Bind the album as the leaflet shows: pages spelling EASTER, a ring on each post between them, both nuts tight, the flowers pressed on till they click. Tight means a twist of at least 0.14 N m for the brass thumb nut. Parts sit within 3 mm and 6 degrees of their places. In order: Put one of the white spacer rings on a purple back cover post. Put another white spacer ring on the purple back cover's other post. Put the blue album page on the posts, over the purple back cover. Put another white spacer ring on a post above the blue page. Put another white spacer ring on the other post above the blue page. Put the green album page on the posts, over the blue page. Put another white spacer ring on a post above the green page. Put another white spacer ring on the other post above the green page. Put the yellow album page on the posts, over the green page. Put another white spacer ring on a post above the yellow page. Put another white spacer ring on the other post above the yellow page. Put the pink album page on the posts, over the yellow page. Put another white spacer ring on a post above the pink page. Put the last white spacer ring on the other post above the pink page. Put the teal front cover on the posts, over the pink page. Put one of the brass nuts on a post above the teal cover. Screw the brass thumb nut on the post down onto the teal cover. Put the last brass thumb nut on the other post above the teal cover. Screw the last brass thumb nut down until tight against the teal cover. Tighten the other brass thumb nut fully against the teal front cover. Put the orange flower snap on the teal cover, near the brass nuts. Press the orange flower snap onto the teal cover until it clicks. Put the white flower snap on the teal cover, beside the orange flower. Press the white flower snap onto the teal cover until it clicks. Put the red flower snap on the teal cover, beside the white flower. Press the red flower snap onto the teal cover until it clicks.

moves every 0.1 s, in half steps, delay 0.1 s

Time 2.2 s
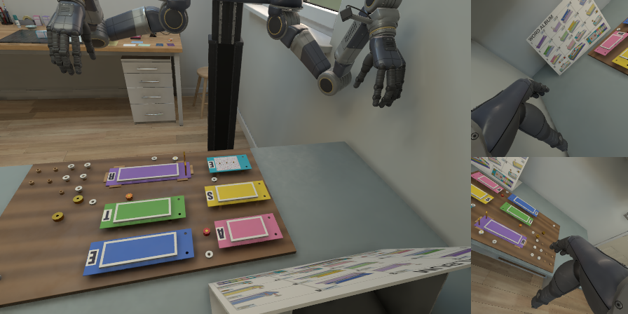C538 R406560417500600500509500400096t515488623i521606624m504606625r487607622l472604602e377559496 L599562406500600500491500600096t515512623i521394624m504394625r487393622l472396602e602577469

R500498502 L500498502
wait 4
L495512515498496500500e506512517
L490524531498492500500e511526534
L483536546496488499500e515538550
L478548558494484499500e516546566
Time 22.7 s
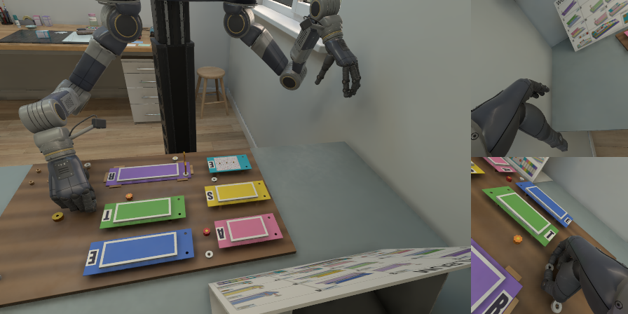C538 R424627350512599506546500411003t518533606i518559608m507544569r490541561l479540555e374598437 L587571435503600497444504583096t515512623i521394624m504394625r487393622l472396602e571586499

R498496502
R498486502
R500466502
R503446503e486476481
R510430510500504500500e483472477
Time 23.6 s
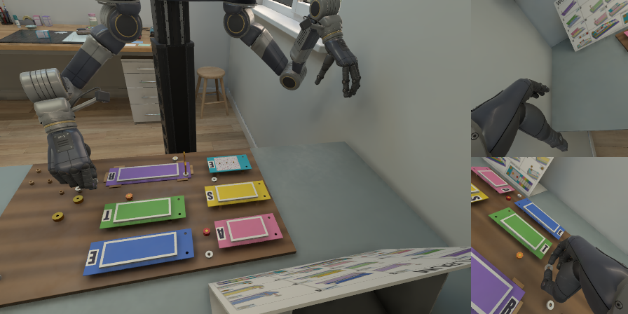C538 R430610354513599505540500408003t518533607i518559608m507544568r490541561l478540555e371593432 L587571435503600497444504583096t515512623i521394624m504394625r487393622l472396602e571586499

R573496564500528500500e533522493
R575500564502528500500e536518484
R575500564502528500500e544516474
R573500566500528500500e552514466
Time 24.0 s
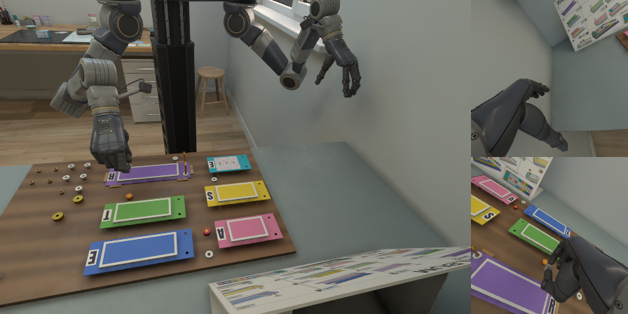C538 R446608368514599503520500402003t518533607i518559608m507544568r490541561l478540555e378598431 L587571435503600497444504583096t515512623i521394624m504394625r487393622l472396602e571585499

R573500564500528500500e561512460
R573500564500528500500e572506454
R573500562500526500500e580502452
R563500554500522500500e577500459
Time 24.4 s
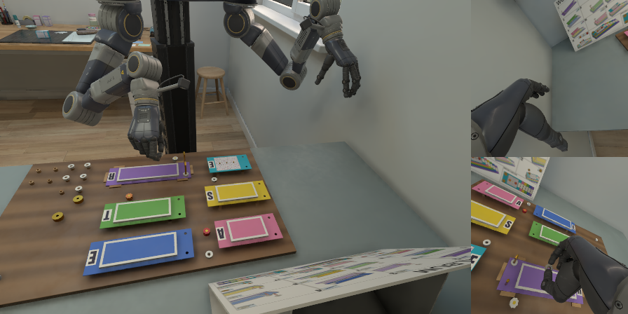C538 R463608382514599499499500400003t518533607i518559608m507544568r490541561l478540555e391601423 L587571435503600497444504583096t515512623i521394624m504394625r487393622l472396602e571585499

R548500543502518500500e565496468
R531500530502512500500e537480463
R518500517500506500500e514468458
R506500507e502476473
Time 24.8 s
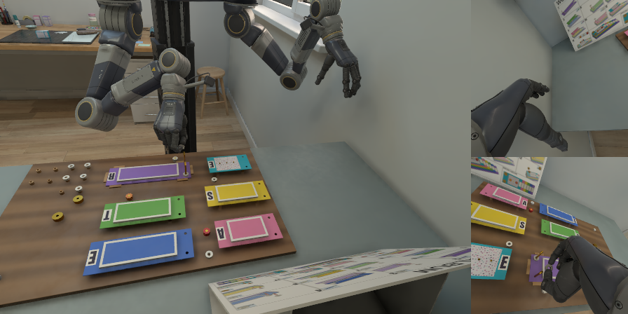C538 R474608391514599498485500401003t518533607i518559608m507544568r490541561l478540555e405599414 L587571435503600497444504583096t515512623i521394624m504394625r487393622l472396602e571585499

Re500490490
hold
hold
hold
R498510500
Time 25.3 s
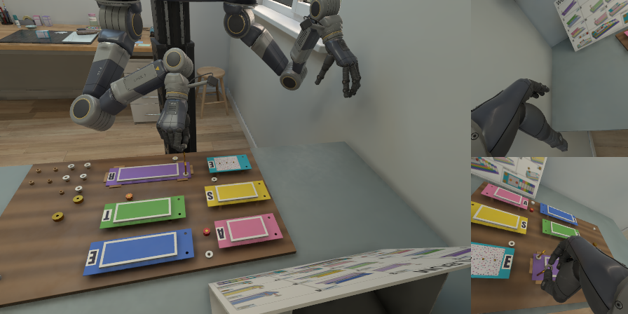C538 R475609392514599497484500401003t518533607i518559608m507544568r490541561l478540555e405596411 L587571435503600497444504583096t515512623i521394624m504394625r487393622l472396602e571586499

R496520499
R496518501
R498512500
R498508500
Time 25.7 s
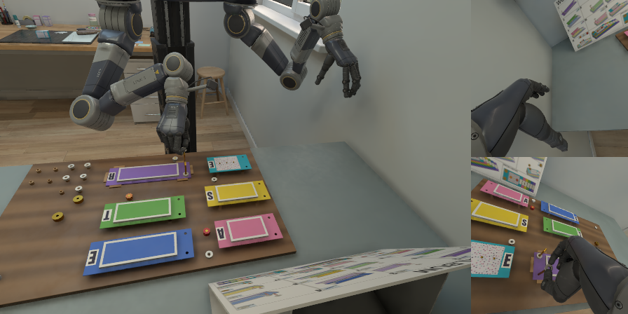C538 R475612392514599498484500401003t518533607i518559608m507544568r490541561l478540555e403597413 L587571435503600497444504583096t515512623i521394624m504394625r487393622l472396602e571586499

R498506500
R500506502
R500506502
R498508502
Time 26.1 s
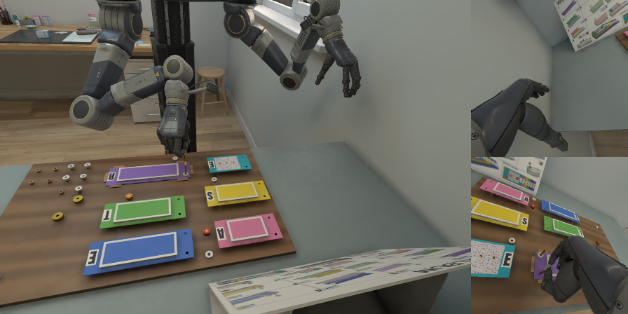C538 R475613391514599498484500401003t518533607i518559608m507544568r490541561l478540555e402598414 L587571435503600497444504583096t515512623i521394624m504394625r487393622l472396602e571586499

R497510503
R496516501
R498524500
R498528500
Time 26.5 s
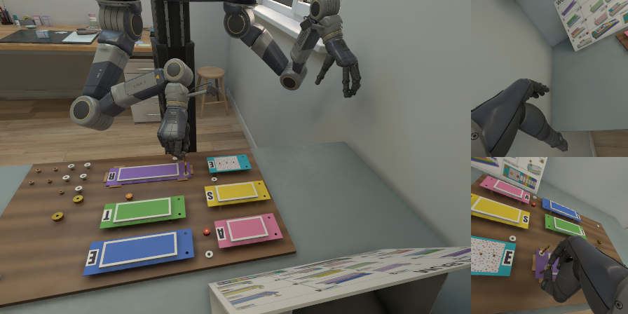C538 R475616391514599497484500401003t518533607i518558608m507544568r490541561l478540555e401599415 L587571435503600497444504583096t515512623i521394624m504394625r487393622l472396602e571586499

R498528500e490502510
R498528502
R498526500i500498500
R498516500t500501500i500499500
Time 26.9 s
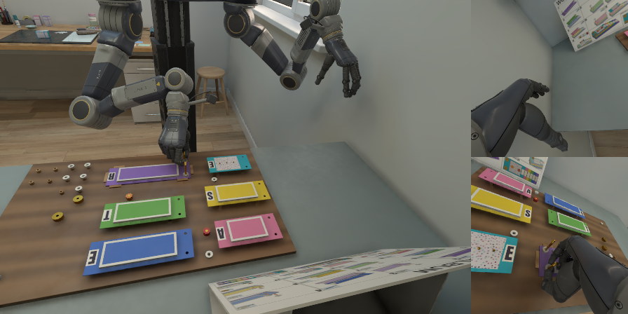C538 R475622391514599498484500401003t518533607i518558608m507544568r490541561l478540555e399600418 L587571435503600497444504583096t515512623i521394624m504394625r487393622l472396602e571585499

R498506500t500499500i500501500
Rt500497500i500502499
Rt500496501i499504500
Rt500494500i499508500m500500502r500500502l500500501
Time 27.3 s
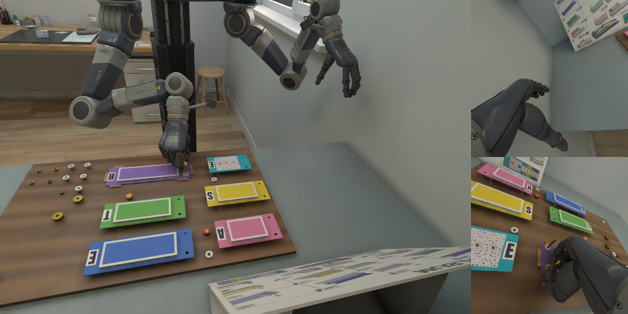C538 R475625391514599498484500401005t518532607i518559608m507544568r490541561l478540555e398601419 L587571435503600497444504583096t515512623i521394624m504394625r487393622l472396602e571586499

Rt500496500r500499503l500500502
Rt500498499m500500504
R498498502m500500504r500499503l500500502
R498488502r500500502
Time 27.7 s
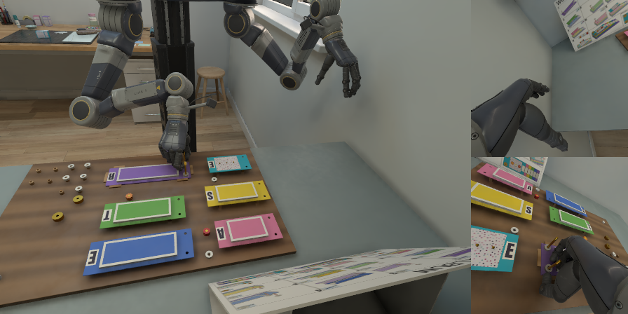C538 R475625391514599498484500401014t518526607i517567608m507544571r490540563l478540557e398601419 L587571435503600497444504583096t515512623i521394624m504394625r487393622l472396602e571586499

R498472502r500500502
R498452500
R499438494l501499501e523478464
R496442462500494502500
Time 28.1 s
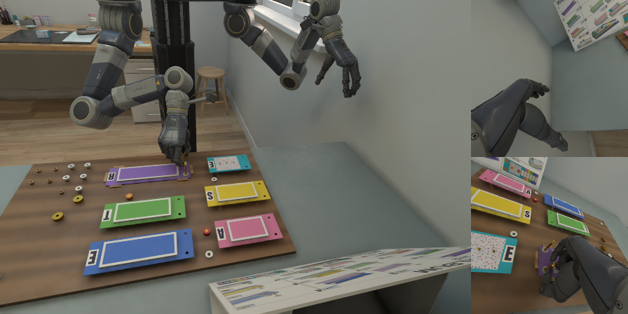C538 R475619391514599497484500401014t518526606i517567608m506544574r490540565l478540558e400600417 L587571435503600497444504583096t515512623i521394624m504394625r487393622l472396602e571586499

R490458426501488504500
R486478407501486506500
R485492401501486506500l500500501e475466477
R487496399499484504500e475466479
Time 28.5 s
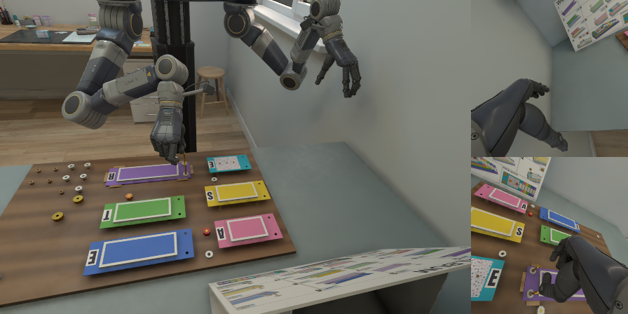C538 R473610375510599500493500400014t518526606i517567608m506544574r490540566l479539559e398591408 L587571435503600497444504583096t515512623i521394624m504394625r487393622l472396602e571586499

R487498399499484504500e482470481
R487500399499486504500e490470480
R487500399499486504500e495470478
R487498399497484505500e501468477
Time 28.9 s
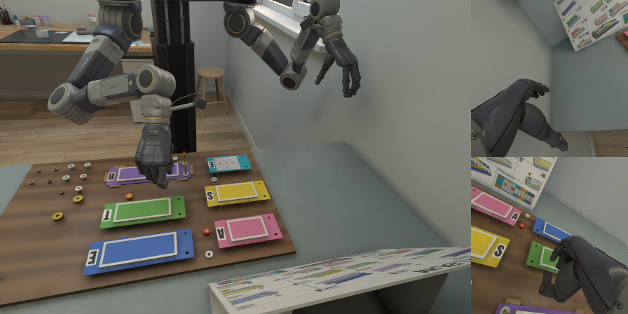C538 R470610355507600501503501400014t518526606i517567608m506544574r490540566l478539560e396586405 L587571435503600497444504583096t515512623i521394624m504394625r487393622l472396602e571585499

R487498399497484505500e507466474
R487500399497484505500e513464473
R487502401497486505500
R490504414497488503500
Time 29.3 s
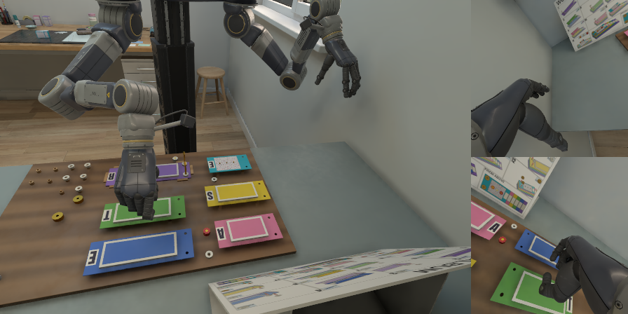C538 R467609333502600501515501401014t518526606i517567608m506544574r490540566l478539560e397578399 L587571435503600497444504583096t515512623i521394624m504394625r487393622l472396602e571586499

R493508436498490502500
R494512464498494502500
R495516487498496500500
R498510498
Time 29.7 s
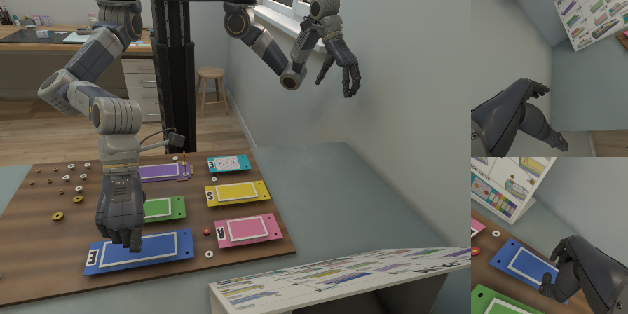C538 R466611318500600501522501402014t518526606i517567608m506544574r490540566l478539560e401573395 L587571435503600497444504583096t515512623i521394624m504394625r487393622l472396602e571586499

R498504502498500500500
hold
hold
hold
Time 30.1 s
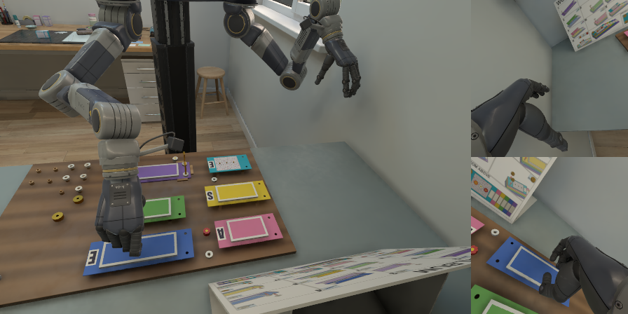C538 R465612318500600500523500403014t518526606i517567608m506544574r490540566l478539560e401574396 L587571435503600497444504583096t515512623i521394624m504394625r487393622l472396602e571586499

Rt500498504i500504506m499500505
Rt500488514i500516515m499504523
Rt500475517i502529516m498527543
Rt499468512i503529509m500552544
Rt499475504i506520501m499556527
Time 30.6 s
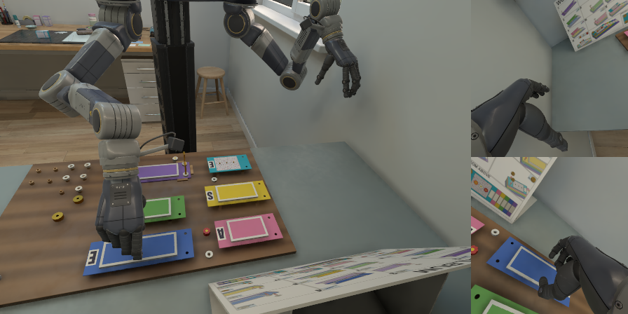C538 R465613318500600500523500403037t518515620i517585623m505548599r490540566l478539560e401574396 L587571435503600497444504583096t515512623i521394624m504394625r487393622l472396602e571586499

Rt498486499i505509499m502535507
Rt498494499i504504499m502517500
hold
hold
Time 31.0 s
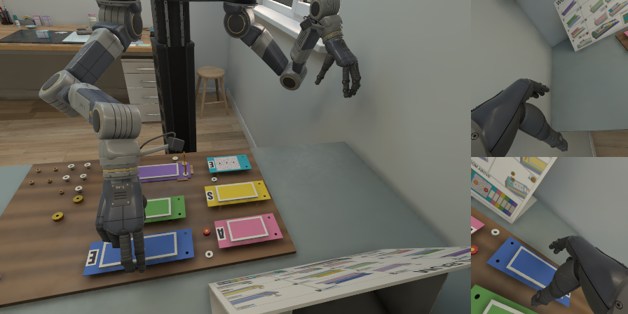C538 R466613318500600500523500403096t516489623i523605624m506603625r490540566l478539560e401574396 L587571435503600497444504583096t515512623i521394624m504394625r487393622l472396602e571586499

Rm500501500
R498502502t500507501i500491501m500492500
R500512502t500509501m500490500
R500520502t500508501i500493501m500495500
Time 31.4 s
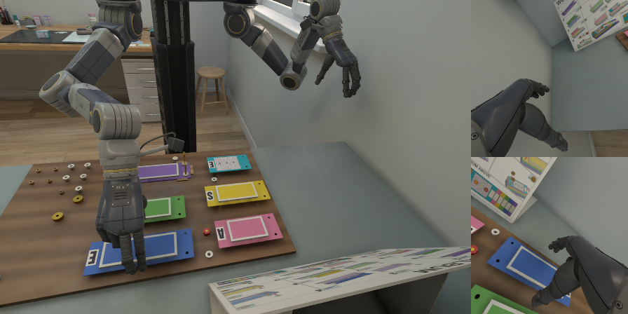C538 R466613318500600500523500403094t515492624i524600625m507602625r490540566l478539560e401575396 L587571435503600497444504583096t515512623i521394624m504394625r487393622l472396602e571586499

R500522502t500502500
R498522500t500505501i500497501m500498500r500500499l501500499
R498522500t500501500i500499500m500498500r500500501l501500500
R498518502t500503501i500499500m500499500r500500499l500500499
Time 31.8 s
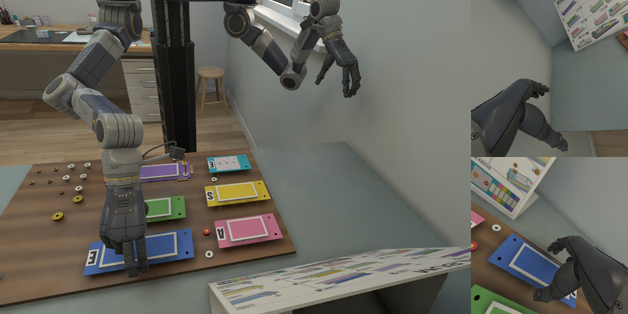C538 R466618317500600500523500403083t515499625i524595626m507598625r490540566l479539559e402577397 L587571435503600497444504583096t515512623i521394624m504394625r487393622l472396602e571586499

R500510502t500499500i500501500m500499500r500500501l500499500
R498504502i500501500
R498500502
hold
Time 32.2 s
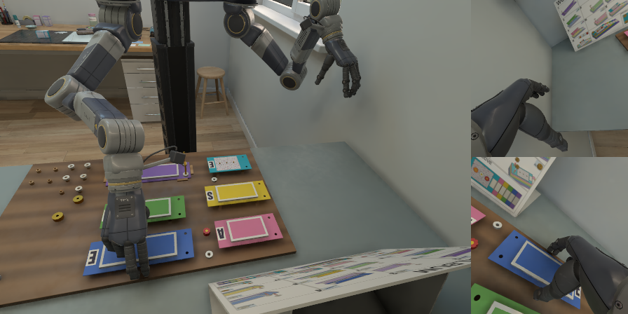C538 R466621318500600500523500403083t515499625i524596626m507596625r490540566l479539559e402578397 L587571435503600497444504583096t515512623i521394624m504394625r487393622l472396602e571586499

Rt500501500i500498500m500497500l500501500
Rt500503500i500496500m500495500
Rm500495500
Rt500503500i500496500m500495500
Rt500503500i500496500m500495500
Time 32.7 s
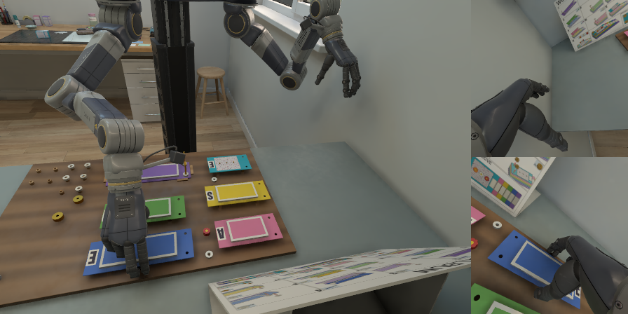C538 R466621318500600500523500403076t515501625i524592626m507591625r490540566l478539559e402578397 L587571435503600497444504583096t515512623i521394624m504394625r487393622l472396602e571586499

Ri500496500m500495500
Rt500502500i500496500m500495500
Rt500498500i500496500m500500499
Ri500496500m500501500
Rt500501500i500501500m500499500
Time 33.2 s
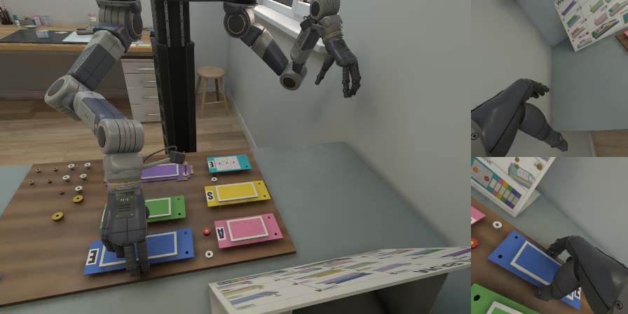C538 R466621318500600500523500403070t515502625i524587626m506587625r490540566l478539559e402578397 L587571435503600497444504583096t515512623i521394624m504394625r487393622l472396602e571586499

Rt500506500i500501500m500497500r500500498l501500499
Rr500500497l501500497
Rt500503500i500498500
Ri500497500m500496500r500500497
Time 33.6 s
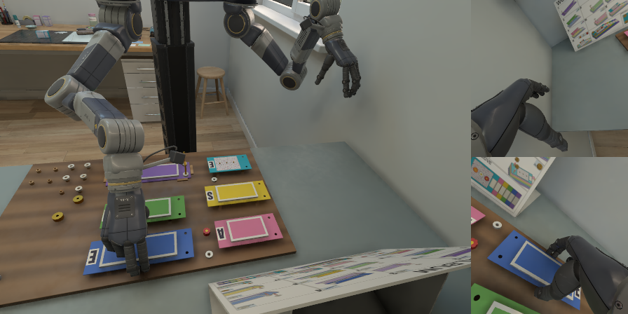C538 R466621318500600500523500403070t515503625i524588626m506587625r490540565l479539558e402578397 L587571435503600497444504583096t515512623i521394624m504394625r487393622l472396602e571586499

Rt500503500l500501498
Rr500501498
R498494502m500498500
R498486502e499488494
R500472502
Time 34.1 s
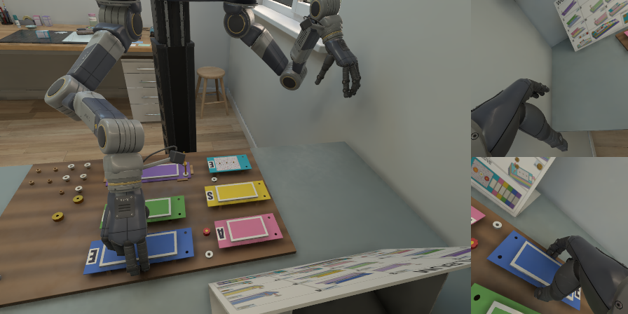C538 R466620318500600500523500403069t515502624i524586626m506586625r490541562l479540555e402578397 L587571435503600497444504583096t515512623i521394624m504394625r487393622l472396602e571586499

R499458504
R494448518
R487446535
R482460561
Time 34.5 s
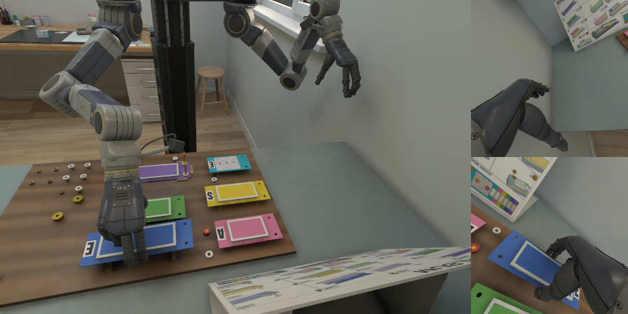C538 R465612319500600500523500403069t515502624i524586626m506586626r490541562l479540555e400575396 L587571435503600497444504583096t515512623i521394624m504394625r487393622l472396602e571586499

R477478583e452518526
R473492594e450524533
R471498596e455530538
R473502596e462532541
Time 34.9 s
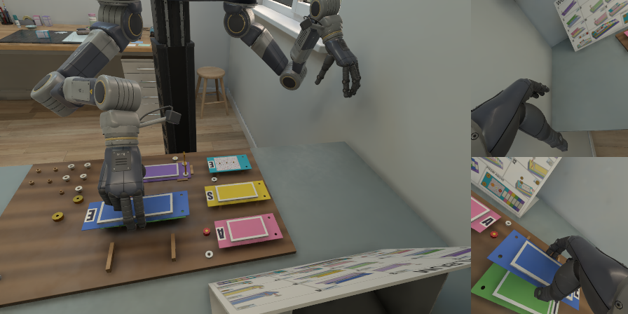C538 R461606335500600499523499403069t515502624i524586626m506586626r490541562l479540555e390578402 L587571435503600497444504583096t515512623i521394624m504394625r487393622l472396602e570585499

R473502596e466530542
R473500596e468530542
R473500596e470528543
R474502589e474524542
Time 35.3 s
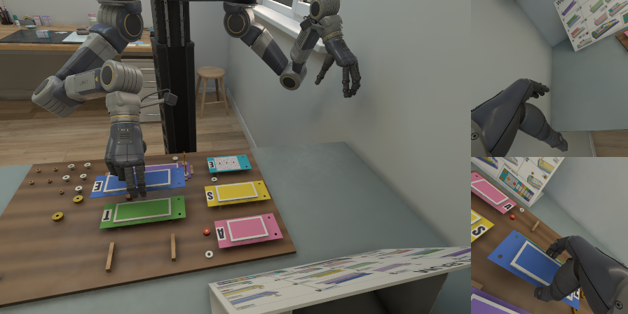C538 R455606356500600499523499403069t515502624i524586626m506586626r490541562l479540555e382586412 L587571435503600497444504583096t515512623i521394624m504394625r487393622l472396602e571586499

R477502583e478522541
R480500572e485518534
R484500559e489514527
R488502539e492508520
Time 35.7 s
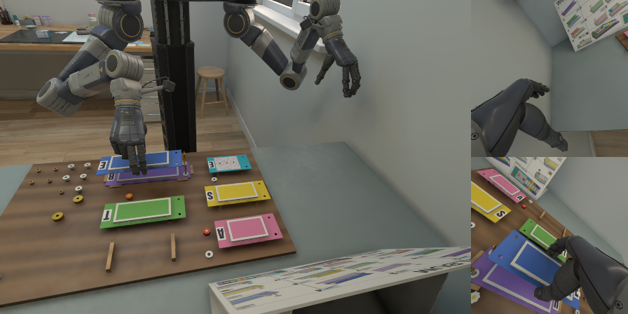C538 R450606374500600499523499403069t515502624i524586626m506586626r490541562l479540555e377591421 L587571435503600497444504583096t515512623i521394624m504394625r487393622l472396602e571586499

R491502526
hold
R499498504
hold
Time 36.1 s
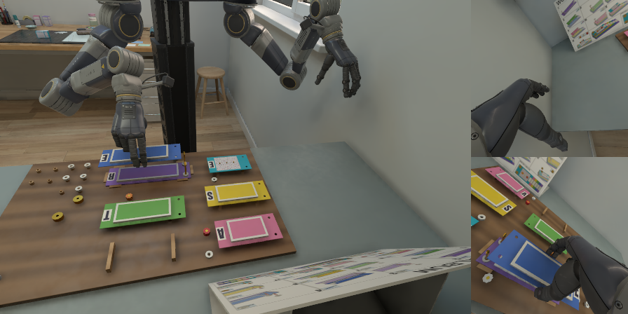C538 R449607380500600500523500403069t515502624i524586626m506586626r490541562l479540555e375592425 L587571435503600497444504583096t515512623i521394624m504394625r487393622l472396602e571585499

hold
R513504501499500504500
R527508502497500507500
R529510504497500505500
